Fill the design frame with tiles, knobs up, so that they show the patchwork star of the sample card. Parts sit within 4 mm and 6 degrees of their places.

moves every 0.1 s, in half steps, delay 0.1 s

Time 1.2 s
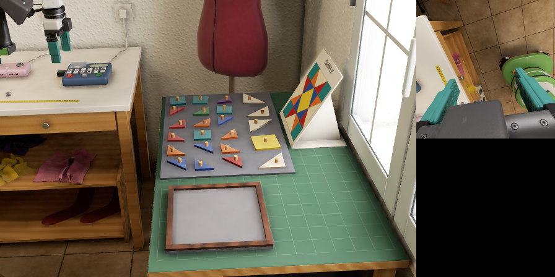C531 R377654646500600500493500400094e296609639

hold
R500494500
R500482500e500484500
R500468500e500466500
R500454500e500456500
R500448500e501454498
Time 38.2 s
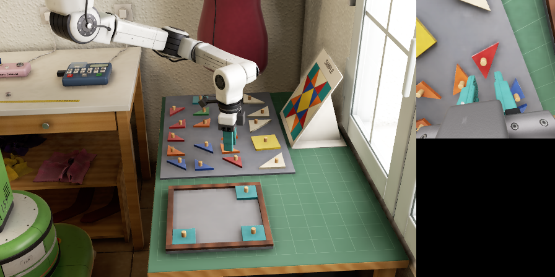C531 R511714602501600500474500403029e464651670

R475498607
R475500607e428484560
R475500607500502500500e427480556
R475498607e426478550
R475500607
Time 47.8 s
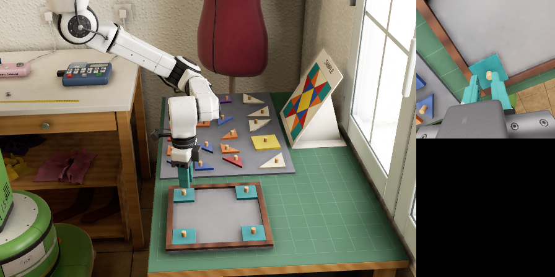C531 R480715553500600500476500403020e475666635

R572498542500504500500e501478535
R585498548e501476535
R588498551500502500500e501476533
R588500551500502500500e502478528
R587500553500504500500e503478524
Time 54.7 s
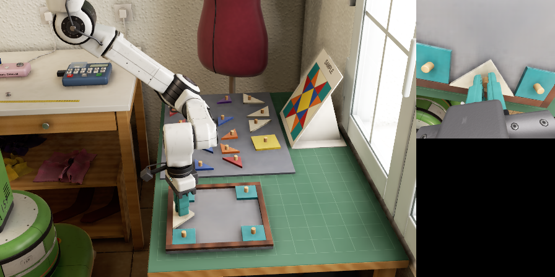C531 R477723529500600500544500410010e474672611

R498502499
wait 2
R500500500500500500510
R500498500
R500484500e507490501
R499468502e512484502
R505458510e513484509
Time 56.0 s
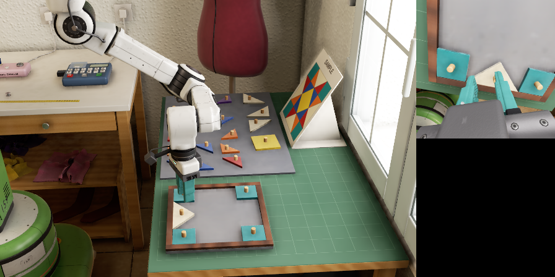C531 R481714537500600500545500411030e479666620

R545500596500498500500e482494589
R545500596e479492587
R543500597502498501500e477488583
R543498597502498501500e474486577
R545498596e471486575
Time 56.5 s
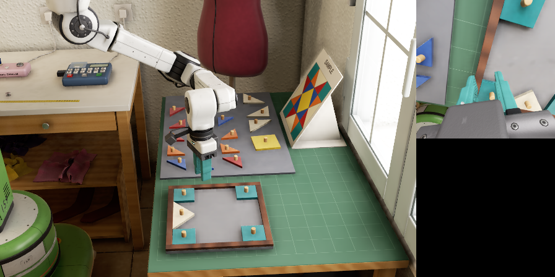C531 R492714562500600500546499411030e474663643

R545500596500498500500e469486571
R546500597500496500500e470484566
R546498597e469482561
R543500597e469482555
R543500597500498500500e470482551
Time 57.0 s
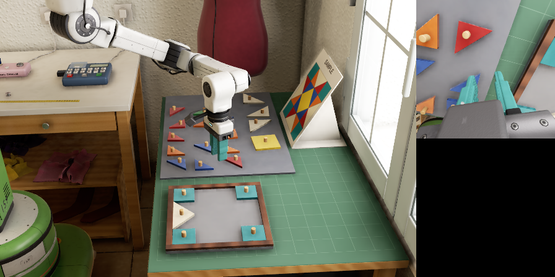C531 R504714588500600500548500412030e466659661

R543500597e472482545
R545498596500498500500
R545498596501498498500
R545500596
R545500596500498500500e485480527
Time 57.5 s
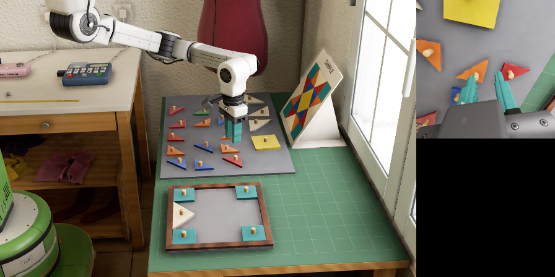C531 R516714613500600500550500413030e458655673

R545500596500496500500e489478522
R545500598e490490515
R545500596
R542504593501498498500
R541504587
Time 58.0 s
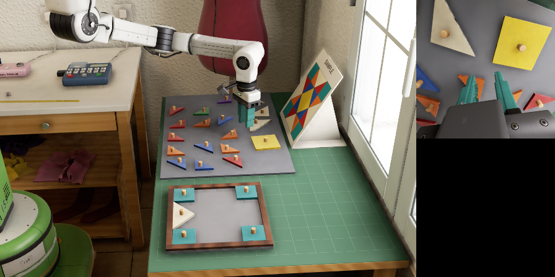C531 R528715639500600499551500414030e455652678

R535506577500498500500
R529506561500498500500
R520508541
R512506526
hold
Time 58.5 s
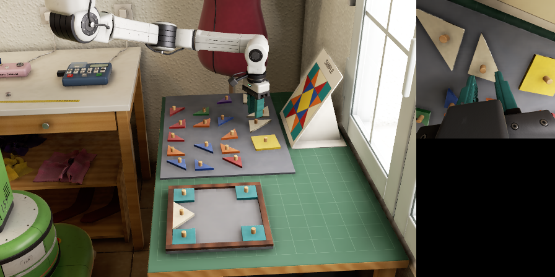C531 R536716657500600499553500415030e457650678

R502500504
hold
hold
hold
R500516497
R500534494
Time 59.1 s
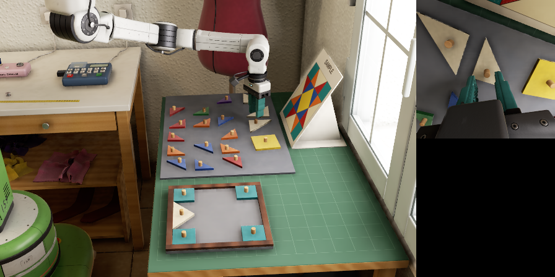C531 R537717659500600500553500415030e457649678

R498538496
R500528500501500498470e502506494
R500518500
R500508500
hold
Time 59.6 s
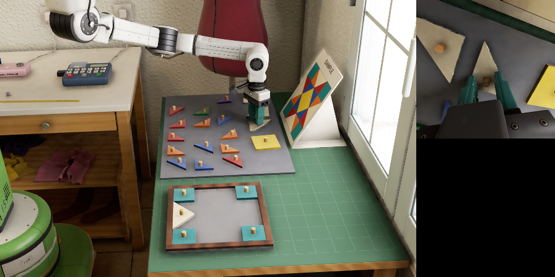C531 R537725658500600500553500415026e457652676

R500500500
hold
hold
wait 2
R500484500
R498468499500500503500
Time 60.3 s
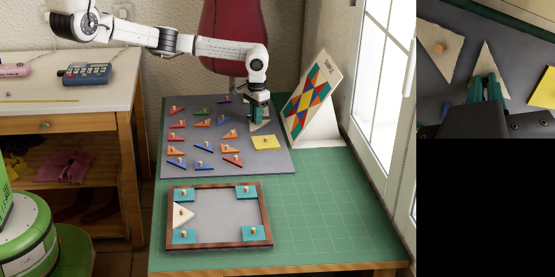C531 R537725658500600500553500415010e457652676

R496456489500502503500
R494456476500504500500
R489462454500508500500
R485474435500512500500e506494500
R480488412500514500500e512498492
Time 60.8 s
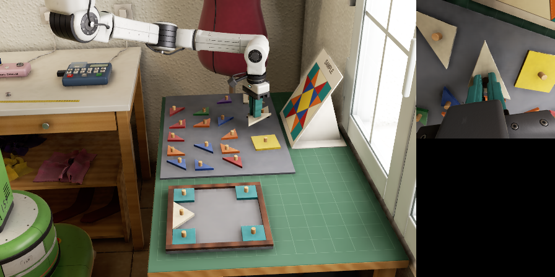C531 R535715651500600500549500413010e457649677

R476496401500514500500
R474498394499514502500
R474500394499514502500
R476500396500516500500
R476500396500514500500e530506465
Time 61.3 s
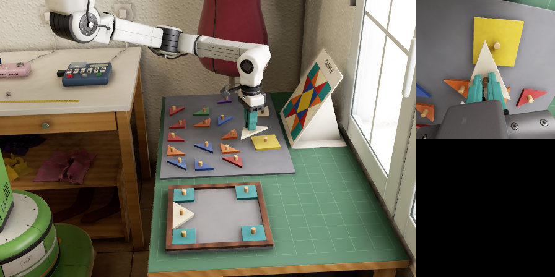C531 R529714625500600500537500407010e461651673

R476498396499514502500e532504462
R476498396499514502500e533506458
R474500394500514500500e533508452
R474500394500514500500e534506448
R476500396500514500500e535506443
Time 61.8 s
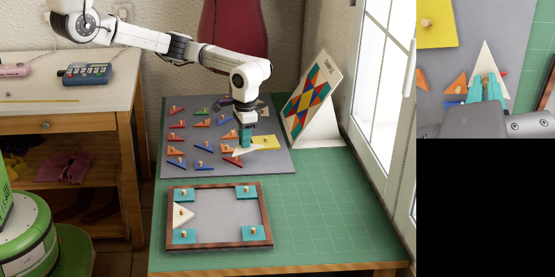C531 R523714597500600500525501403010e469653662

R476500396498514499500e536506439
R476498396498514499500e534504435
R476498396500514500500e534502429
R476498396500514500500e531502424
R476500396500514500500e528500421
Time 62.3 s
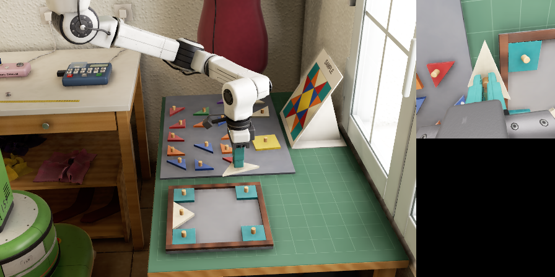C531 R516714570500600501512501401010e479654645

R476500396498514499500e526498420
R476500396498514499500e524496416
R476498396500514500500e520494412
R476498396500514500500e515492408
R476500396498514499500e510492408
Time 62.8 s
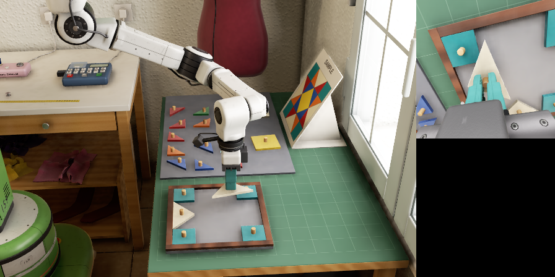C531 R510714542500600501499501400010e486653623

R476502396498514499500
R476504398500514500500
R477506404500514500500
R481508418498514499500
R485508435497512500500
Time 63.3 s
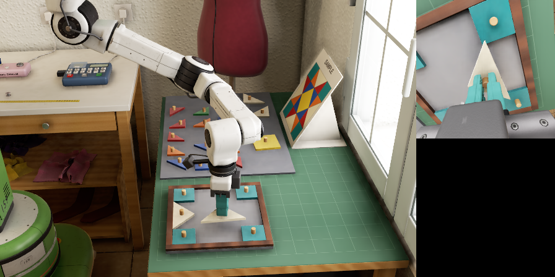C531 R504715516500600501487501401010e486651598

R489508454497508500500
R493506471498504499500e496492473
R496504486
R500500497500502500500
hold
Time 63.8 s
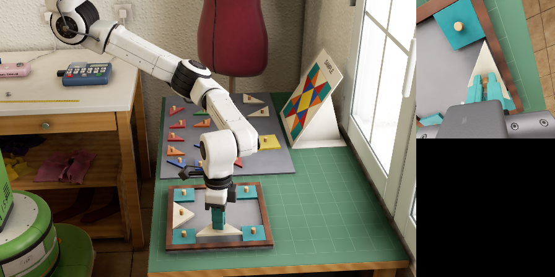C531 R502717507500600500482500402010e484650587

hold
R498512499500498500500
R498526499
R498530499
R500524500
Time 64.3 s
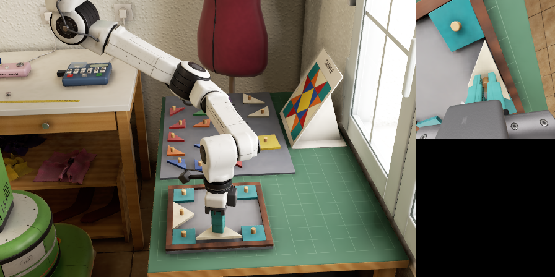C531 R502720506500600500482500402010e483651587

R500516500
R500510500
R501506498
hold
hold
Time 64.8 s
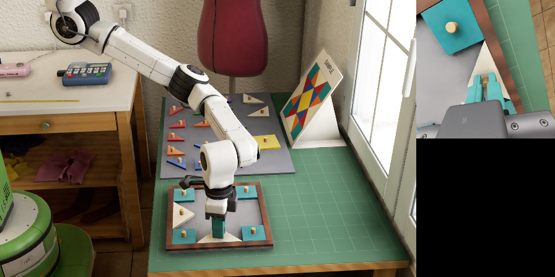C531 R502724506500600500482500402010e482653586

hold
R500500500500500500510
R500498500
R498484499
R499468502
R502458513
R506456526500498500513
R512468547502494501500e517490548
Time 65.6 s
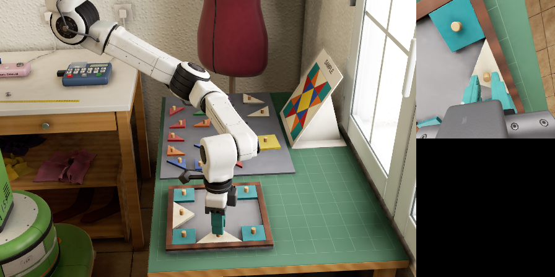C531 R502718507500600500481500402020e484652588

R517486570502494501500e514498567
R522496592500494500500e511508586
R524498604500494500500e507510597
R526500611500492500500e501510601
R527500610502492501500
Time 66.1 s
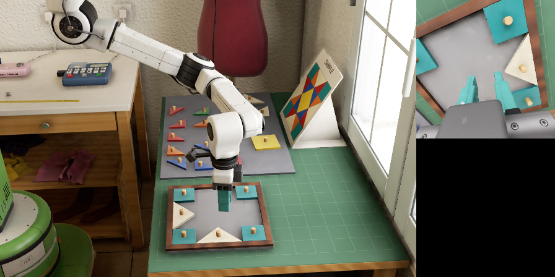C531 R507714527500600500487500401029e487652607

R527500610502494501500
R527500610502494501500
R528500613500494500500e481500594
R526500611500494500500e479496590
R527498610500494500500e476496584
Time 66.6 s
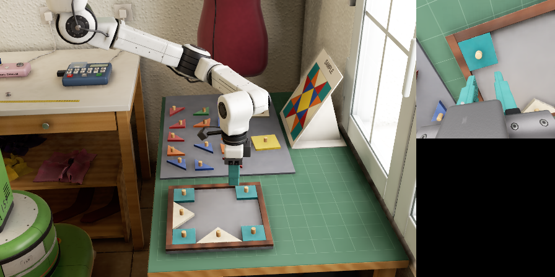C531 R514714556500600500493500400029e483654633

R527498610502494501500e472494579
R526498611502492501500
R526500611500492500500
R527500610500494500500
R527500610501494498500e467488561
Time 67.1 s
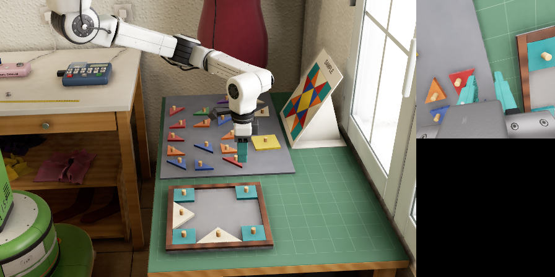C531 R521714585500600500499500400029e475653654

R527500610503494500500e468484557
R527500610500494500500e469484552
R527498610500492500500e468490547
R526498611500492500500e471490541
R527500610500494500500
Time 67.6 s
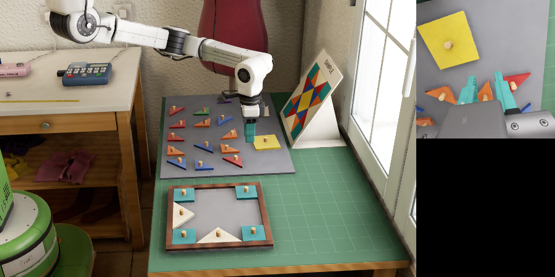C531 R529714614500600500505500400029e466650668

R527500610500494500500
R527498610500494500500
R526498611503494500500e486482522
R526500611503494500500e490482518
R527502610500492500500e495484512
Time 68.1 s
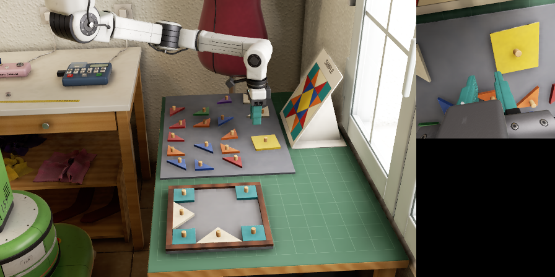C531 R536714643500600500510500401029e460647676

R527504607500492500500e500486506
R525504600501494498500e507486501
R521506586501494498500
R517508570501494498500
R512508547
